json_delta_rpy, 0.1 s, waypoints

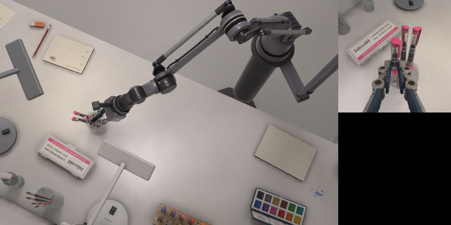R 742 63 134, 70 -7 -71, -11 -99 -2, 12. Camera 665 503 1380, -14 -29 -95, -94 34 4

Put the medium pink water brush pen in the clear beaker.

{"arm": {"position": {"x": 0.0, "y": 0.1, "z": 0.3}, "grip": 0.00}}
